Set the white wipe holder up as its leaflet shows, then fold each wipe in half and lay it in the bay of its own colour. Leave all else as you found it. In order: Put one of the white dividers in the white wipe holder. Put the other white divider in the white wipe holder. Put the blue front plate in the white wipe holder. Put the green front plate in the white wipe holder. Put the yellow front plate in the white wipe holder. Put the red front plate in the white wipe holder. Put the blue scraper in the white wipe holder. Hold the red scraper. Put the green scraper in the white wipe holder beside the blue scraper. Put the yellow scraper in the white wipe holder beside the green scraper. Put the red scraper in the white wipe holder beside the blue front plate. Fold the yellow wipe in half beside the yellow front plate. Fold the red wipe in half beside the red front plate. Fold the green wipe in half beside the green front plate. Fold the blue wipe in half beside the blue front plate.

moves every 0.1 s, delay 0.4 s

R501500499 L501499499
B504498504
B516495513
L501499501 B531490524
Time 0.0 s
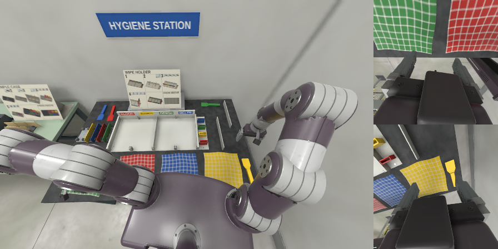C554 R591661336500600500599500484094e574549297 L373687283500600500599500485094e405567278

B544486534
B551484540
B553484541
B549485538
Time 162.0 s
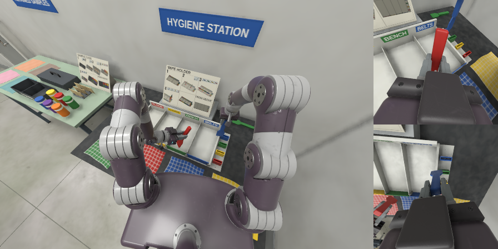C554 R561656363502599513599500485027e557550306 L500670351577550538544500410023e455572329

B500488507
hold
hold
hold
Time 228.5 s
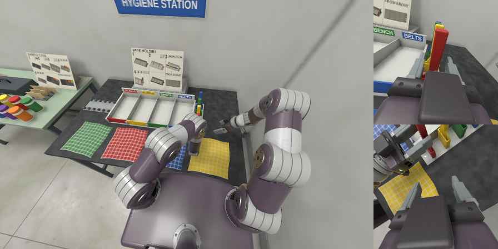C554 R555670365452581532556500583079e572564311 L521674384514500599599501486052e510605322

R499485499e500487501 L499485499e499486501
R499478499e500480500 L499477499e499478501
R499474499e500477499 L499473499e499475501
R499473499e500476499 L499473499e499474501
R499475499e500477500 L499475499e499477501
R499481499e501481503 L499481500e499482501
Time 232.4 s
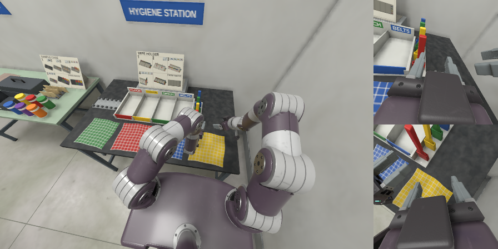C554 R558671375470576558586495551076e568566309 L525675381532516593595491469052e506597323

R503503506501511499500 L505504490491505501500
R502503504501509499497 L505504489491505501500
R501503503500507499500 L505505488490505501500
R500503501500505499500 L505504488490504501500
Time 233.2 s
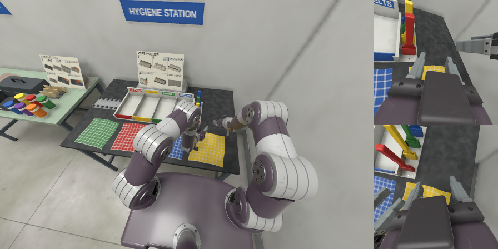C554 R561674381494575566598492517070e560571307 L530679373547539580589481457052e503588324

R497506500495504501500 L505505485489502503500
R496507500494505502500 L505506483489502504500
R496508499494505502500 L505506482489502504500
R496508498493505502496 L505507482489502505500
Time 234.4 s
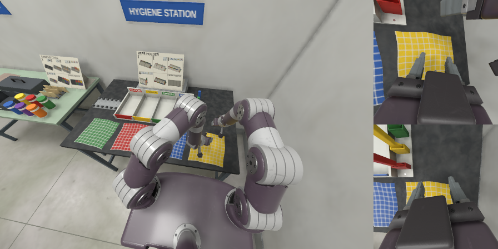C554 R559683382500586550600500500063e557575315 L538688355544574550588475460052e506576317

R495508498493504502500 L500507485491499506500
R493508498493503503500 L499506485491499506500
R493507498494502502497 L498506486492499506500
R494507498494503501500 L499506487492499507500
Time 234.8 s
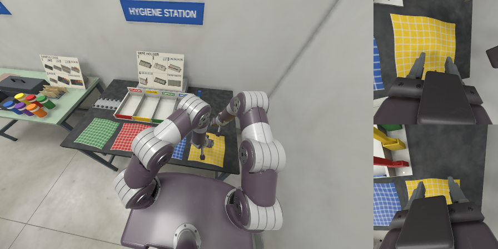C554 R557687382501591541600502493060e555575323 L539691348537584539590477464052e508574314

R495508497493503500500 L499506487492499507500
R495507497493502500500 L498506487493499506500
R495507496494502501497 L498506487493499506500
R495507496494502501500 L498506488493498507500
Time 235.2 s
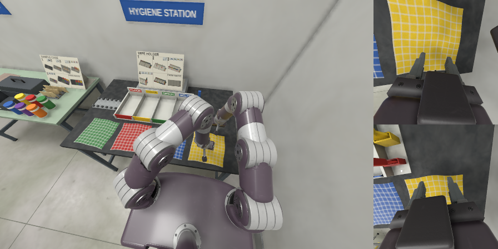C554 R555692381500596530599504487057e554578326 L539695341529592527593481468052e510574313

R495508496493502500500 L498505488493498507500
R495508496493502500500 L499505488494498506500
R495508495493502500500 L498505488494499506500
R495508495494501500500 L498505489494498507500
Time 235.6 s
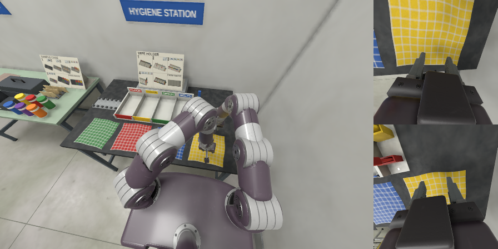C554 R553695380500598520598503483054e553582327 L539698336519597517595486471052e513575312

R494507495494501500496 L498505490494498507500
R494508495493501500500 L497505491495498507500
R496506495494501500500 L497504492496499505500
hold
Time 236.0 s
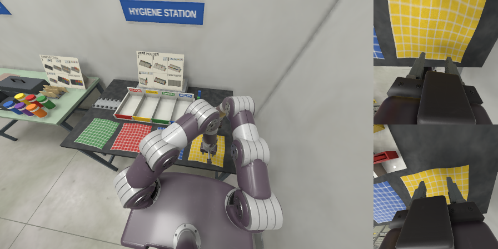C554 R551699378500600509598502479054e552587329 L538700332510599508596492475052e515577311

R499499499
hold
hold
hold
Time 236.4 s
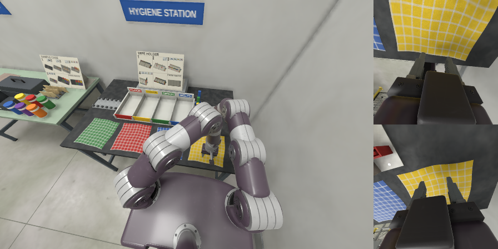C555 R549703377500600500598500478054e551593331 L537702328500600500598500478052e518580311

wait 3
L499500499
hold
L500500499
hold
hold
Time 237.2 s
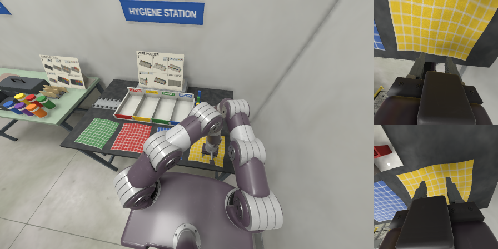C554 R549703377500600500598500478050e551593331 L537703328500600500597500478052e518580311

L499499499
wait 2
R499504499e500501499 L499504500e498507499
R498511500e500511503 L499510500500499500500
R497518501500499500500e498519504 L498517501
R497522502e499523503 L498521502e503511504
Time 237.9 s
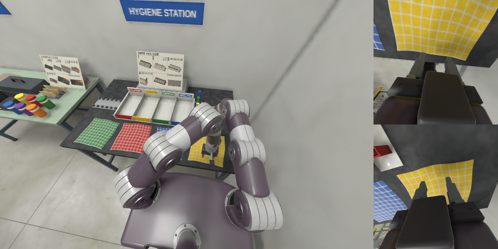C554 R549703377500600500598500478050e551593331 L537703328500600500597500478052e518580311

R498522501 L498522502
R498518500 L499518501500499500500
R498512500 L500513500
R499509499 L499509499
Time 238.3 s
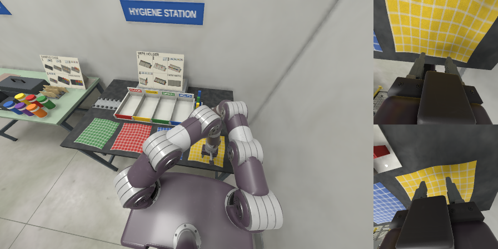C554 R549707377500600500598500478050e550597332 L537707328500600500598500479052e518584312

R499506499e499506500 L499505499e496509497
R500504499 L499504499
hold
hold
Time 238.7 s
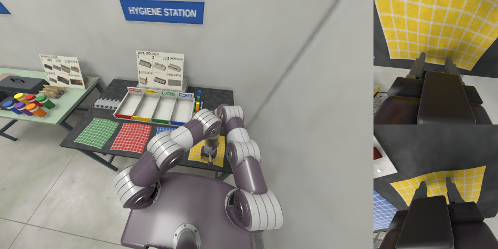C555 R548714377500600499598500479050e550604332 L537714329500600499598500479052e519591313

hold
R499499499
R499500499 L500500499
R499501499 L500501499
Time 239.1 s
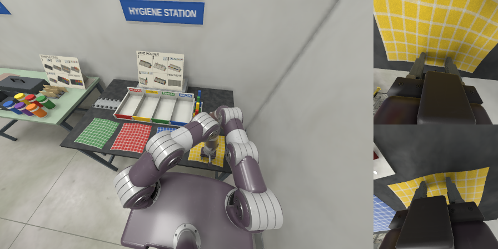C554 R548717377500600500598500479050e550606333 L537717329500600500598500479052e518594313

R499502499 L499502499
R499502500 L499502499
R500503499 L499502499
R500502499 L499502500
L499502500
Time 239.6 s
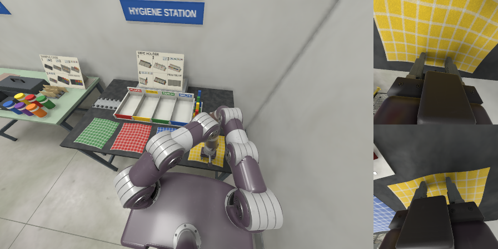C554 R548717377500600500598500479050e550606333 L537717329500600500598500479052e519594313

L500502500
L500502500501500500497
R499502499500500500496 L500502500501500500494
hold
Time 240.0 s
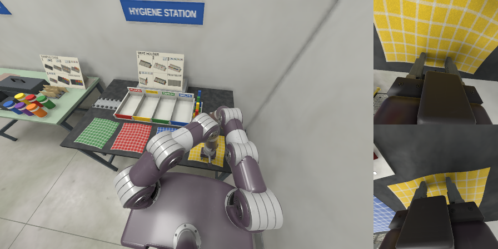C554 R548718378500600500598500479050e550607333 L537718329500600500598500479052e519595313

hold
R500502499
R500502499500500500495 L499502500500500500495
L499501500
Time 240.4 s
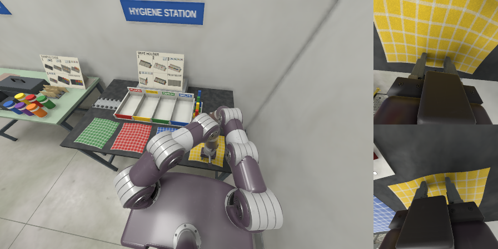C554 R548718378500600500598500479046e550607334 L537718329500600500598500479046e519595313

R500501499500500500495 L498501499500500500495
L498502499
R500502499499500500496 L498502499500500500496
hold
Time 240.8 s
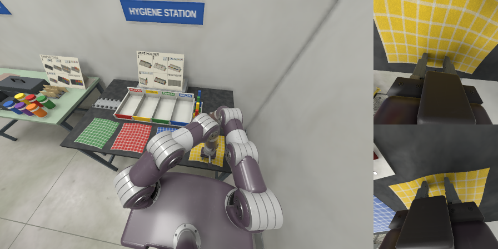C554 R548717378500600501598500479042e550607334 L537718329500600500598500479042e519595313

R499502499500500500495 L499502499500500501495
hold
R500501499500500500495 L499502499501500500496
hold
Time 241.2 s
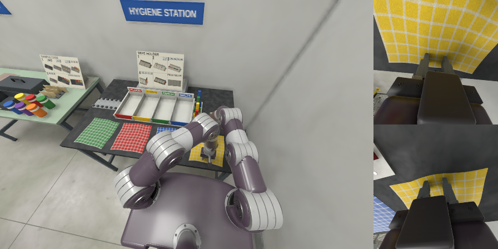C554 R548717378500600500598500479034e550607333 L537718329501600500598499479034e519595313

R500502498500500500496 L498501499500500500495
hold
R500502498500500500495 L499502499500500500495
hold
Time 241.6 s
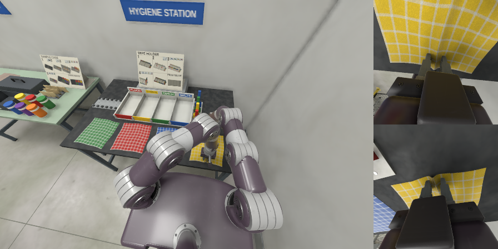C554 R548717378500600500598500479025e550607333 L537718329500600500598500480026e519595313

R499502499499500500495 L499502499500500500496
hold
R499502499500500500496 L498502499500500500496
hold
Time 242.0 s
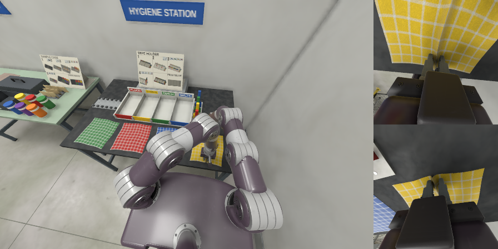C554 R548717378500600501598501479017e550606333 L537718329500600500598500479017e519595313

R500501498500500500497 L498502499500500501497
hold
R500502498 L499502499500500500495
hold
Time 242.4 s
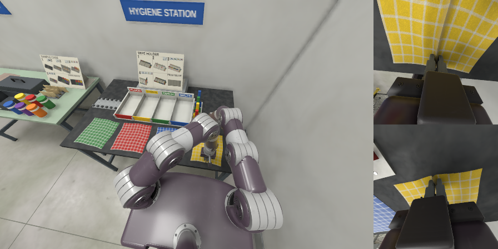C554 R548717378500600501598500479008e550607333 L537718329501600500598499479009e519595313

hold
hold
hold
hold
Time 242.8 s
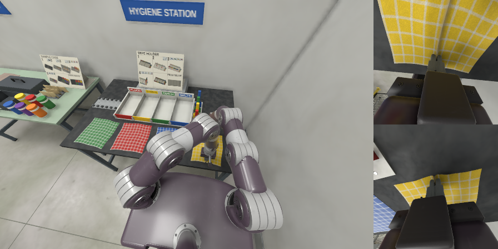C554 R548717378500600501598501479003e550607333 L537718329500600500598500479002e519595313

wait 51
L498501499
R500500498 L498498499
R500496498 L499495499
R499491499499500499500 L499490499501501500500
R499486499499501499500 L499486499
R499483499 L499484498500501501500
R499482499 L500483499
R499479499499499500500 L500480499
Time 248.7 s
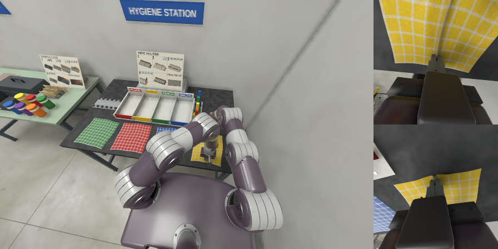C555 R548717378500600501598500479003e550606333 L537717329500600500598500479002e518594313

R499477499 L500477499
R498474500500499500500 L501474499500499500500
R498474499500499500500 L501474498500498500500
R498473499500498500500 L500474498
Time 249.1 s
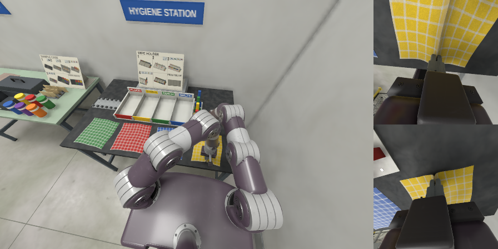C554 R548711378500600500598500478003e550600332 L537711329500600500598500478002e518589312

R498473500 L500474499500499500500
R498474500500498500500 L501474499500498500500
R498474500 L501474499
R498474500499499500500 L501474499500499501500
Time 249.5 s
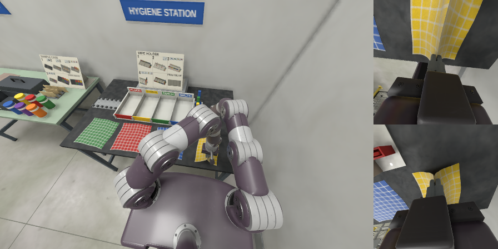C555 R548701378500600499598500480003e550592331 L538701329500600501598500480002e515580309

R498473500499499500500 L500474498499498501500
R498473500500498500500 L500474498
R498474500 L501475499500499500500
R498479500500499500500 L500479499500499500500
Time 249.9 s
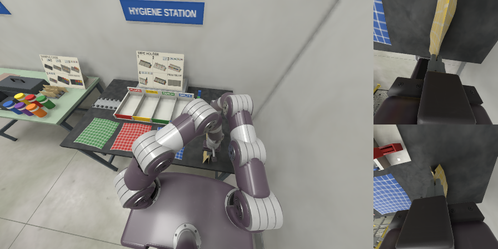C554 R547690378500600500598500482003e549583328 L538690329500600501598500482002e512571306

R498484500 L500485499
R499492500 L500492499
hold
R500499500
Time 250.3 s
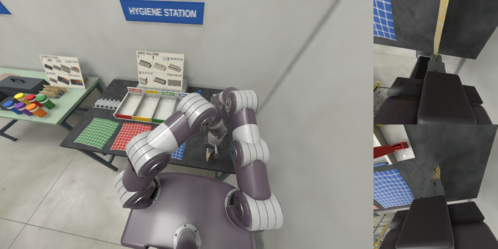C554 R547680378500600499599500484003e549576325 L539681329500600500599500483002e509563303

hold
hold
hold
hold
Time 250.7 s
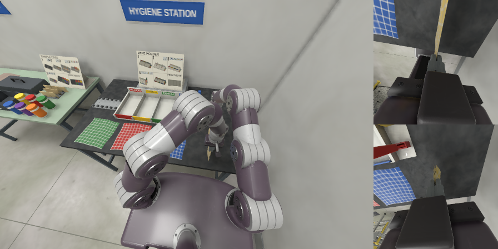C554 R546675378500600499599500485003e549574325 L539675329500600500599500484002e507561303

hold
hold
hold
hold
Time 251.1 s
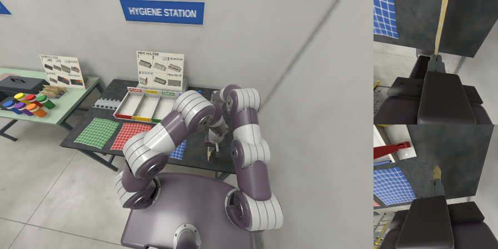C554 R546675378500600499599500485003e549574324 L539675329500600500599500484002e507561302

hold
hold
hold
hold
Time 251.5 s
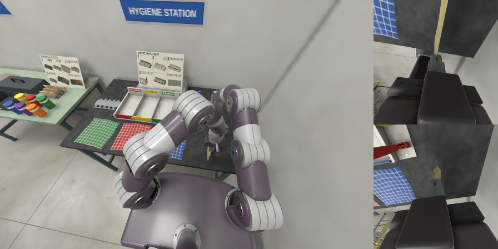C554 R546675378500600499599500485003e549574324 L539675329500600500599500484002e507561302

hold
hold
hold
hold
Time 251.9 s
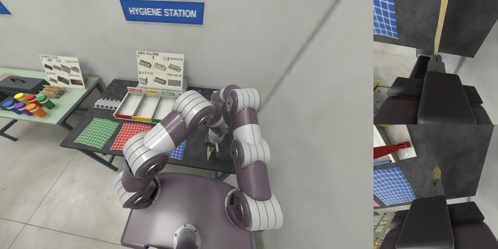C554 R546675378500600499599500485003e549574324 L539675329500600500599500484002e507561302

B500503500
B500512500
B501526500
B502539500
B503550500
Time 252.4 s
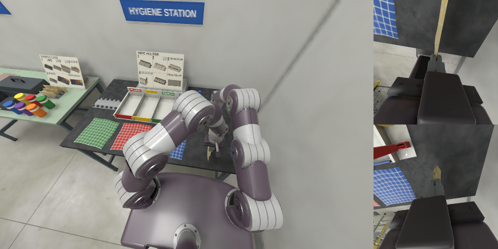C554 R546675378500600499599500485003e549574324 L539675329500600500599500484002e507561302

B503558500
B503563500
B503565500
B504562500
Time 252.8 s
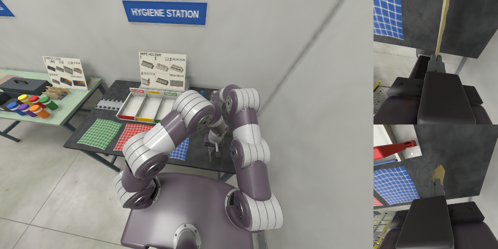C554 R545675379499600499599501485003e544574326 L537676329499600500599501484002e502561304

B503557500
B503549500
B502539500
B501526500
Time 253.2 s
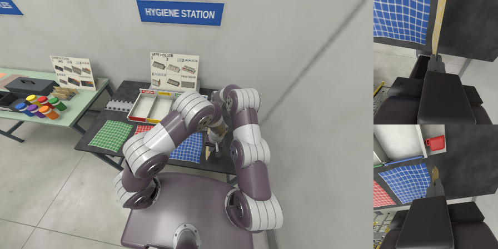C555 R546675378500600499599500485003e550574324 L539675329500600500599500484002e508561302

B501512500
B504505500
B509507500
B517514500
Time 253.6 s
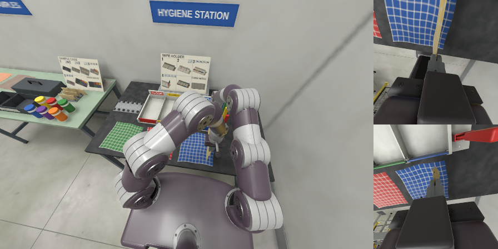C555 R547675378500600499599499484003e551574324 L540675328500600500599500484002e509561302

R495500502500499499500 B525522500
R494500503 B532529500
B538534500
B544538500
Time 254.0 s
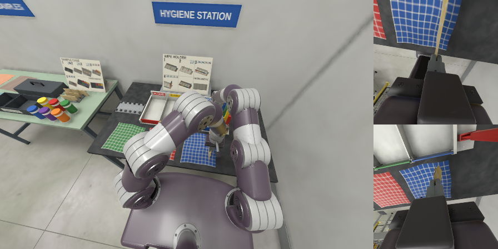C554 R546675379500600499599500484003e548574326 L539675329499600501599501484002e506561304

B548541500
B550544500
B552546500
B553547501
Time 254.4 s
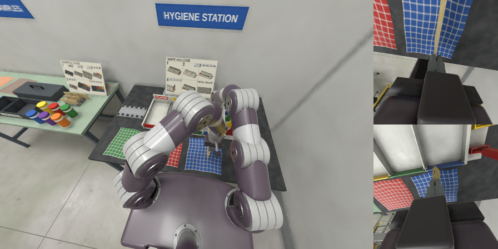C554 R546675379500600499599499485003e549575325 L539675329500600500599500484002e507561303

B552546501
B551545500
B548542500
B544538500
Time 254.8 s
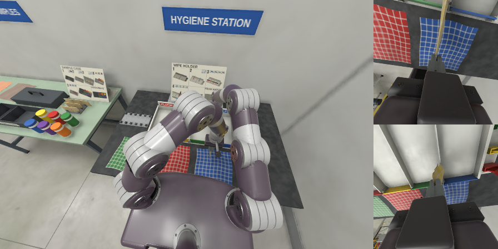C554 R546675378500600499599500485003e549574325 L539676329500600500599500484002e507561303

B538534500
B533529500
B526523500
B519516500
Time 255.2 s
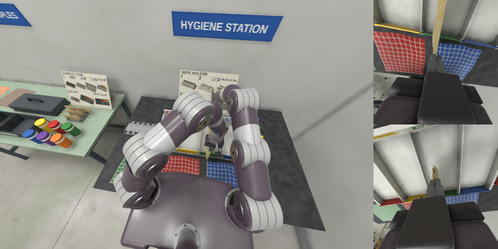C555 R547675378500600499599499485003e550574324 L539676328500600500599500484002e508561302

B511510500
hold
hold
hold
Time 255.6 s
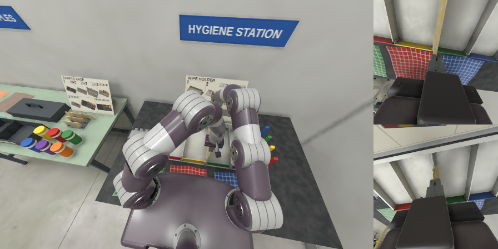C555 R547675378501600499599499485003e549574325 L539675328500600500599500484002e507561303

L500499499
hold
hold
hold
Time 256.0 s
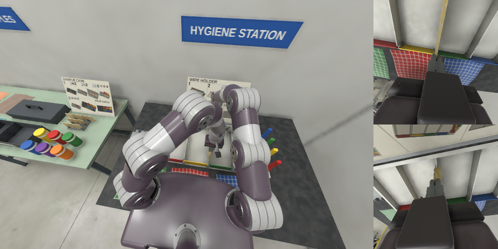C555 R546675378500600499599499485003e549574324 L539675328500600500599500484002e508561302

hold
hold
hold
hold
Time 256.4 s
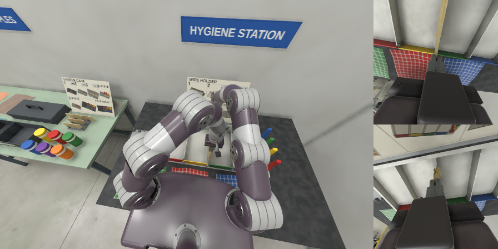C554 R546675378500600499599499485003e549574325 L539675329500600500599500484002e507561302

hold
hold
hold
hold
